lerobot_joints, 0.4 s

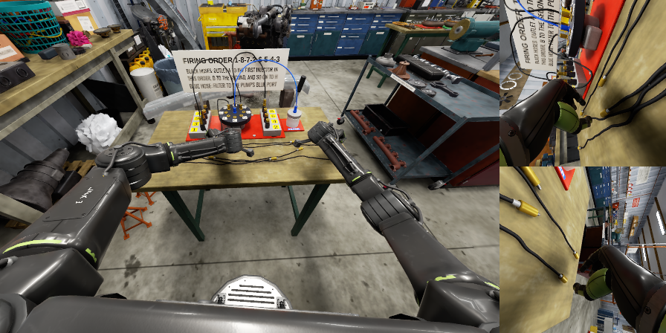R joints 53 20 -44 62 -7 -84 26, 649 -344 59, -11 -62 -78, 97 -25 5, 15, tips 15 26 125, 15 68 126, 6 43 74, -10 40 66, -21 39 59. L joints 73 20 -93 72 19 -88 56, 633 207 61, 6 64 -77, -99 -7 -14, 14, tips 15 -27 124, 15 -67 125, 6 -43 74, -10 -40 66, -22 -39 59. Torso joints 456. Base. Head 3 49. Camera 103 4 571, 65 4 -76, 6 -100 0
{"right_j1.pos": 53.5, "right_j2.pos": 20.4, "right_j3.pos": -44.0, "right_j4.pos": 62.0, "right_j5.pos": -7.1, "right_j6.pos": -83.7, "right_j7.pos": 26.0, "right_grip.pos": 15, "right_thumb_x.pos": 14.9, "right_thumb_y.pos": 25.9, "right_thumb_z.pos": 124.6, "right_index_x.pos": 15.4, "right_index_y.pos": 67.6, "right_index_z.pos": 125.5, "right_middle_x.pos": 6.1, "right_middle_y.pos": 43.2, "right_middle_z.pos": 74.3, "right_ring_x.pos": -9.7, "right_ring_y.pos": 40.4, "right_ring_z.pos": 65.6, "right_little_x.pos": -21.0, "right_little_y.pos": 38.6, "right_little_z.pos": 59.4, "left_j1.pos": 73.2, "left_j2.pos": 19.6, "left_j3.pos": -92.6, "left_j4.pos": 72.4, "left_j5.pos": 19.4, "left_j6.pos": -88.0, "left_j7.pos": 55.8, "left_grip.pos": 14, "left_thumb_x.pos": 15.0, "left_thumb_y.pos": -26.7, "left_thumb_z.pos": 124.2, "left_index_x.pos": 15.4, "left_index_y.pos": -67.4, "left_index_z.pos": 125.5, "left_middle_x.pos": 6.1, "left_middle_y.pos": -43.3, "left_middle_z.pos": 74.2, "left_ring_x.pos": -9.5, "left_ring_y.pos": -39.9, "left_ring_z.pos": 66.2, "left_little_x.pos": -21.7, "left_little_y.pos": -39.3, "left_little_z.pos": 59.0, "t1.pos": 455.6, "forward.pos": 0.0, "left.pos": 0.0, "turn_left.pos": 0.0, "pan.pos": 3.2, "tilt.pos": 49.3}

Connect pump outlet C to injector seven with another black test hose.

{"right_j1.pos": 53.3, "right_j2.pos": 19.3, "right_j3.pos": -48.7, "right_j4.pos": 58.5, "right_j5.pos": -11.6, "right_j6.pos": -83.6, "right_j7.pos": 24.2, "right_grip.pos": 15, "right_thumb_x.pos": 15.0, "right_thumb_y.pos": 25.7, "right_thumb_z.pos": 124.6, "right_index_x.pos": 15.3, "right_index_y.pos": 67.5, "right_index_z.pos": 125.4, "right_middle_x.pos": 5.7, "right_middle_y.pos": 43.7, "right_middle_z.pos": 73.8, "right_ring_x.pos": -9.8, "right_ring_y.pos": 40.2, "right_ring_z.pos": 65.9, "right_little_x.pos": -20.6, "right_little_y.pos": 38.6, "right_little_z.pos": 59.4, "left_j1.pos": 73.6, "left_j2.pos": 17.5, "left_j3.pos": -97.5, "left_j4.pos": 69.7, "left_j5.pos": 20.0, "left_j6.pos": -87.6, "left_j7.pos": 49.8, "left_grip.pos": 14, "left_thumb_x.pos": 14.9, "left_thumb_y.pos": -27.3, "left_thumb_z.pos": 124.2, "left_index_x.pos": 15.2, "left_index_y.pos": -67.3, "left_index_z.pos": 125.4, "left_middle_x.pos": 5.7, "left_middle_y.pos": -43.4, "left_middle_z.pos": 74.0, "left_ring_x.pos": -9.6, "left_ring_y.pos": -39.9, "left_ring_z.pos": 66.3, "left_little_x.pos": -21.6, "left_little_y.pos": -39.3, "left_little_z.pos": 59.1, "t1.pos": 456.3, "forward.pos": 0.1, "left.pos": 0.0, "turn_left.pos": 0.0, "pan.pos": 3.0, "tilt.pos": 49.3}
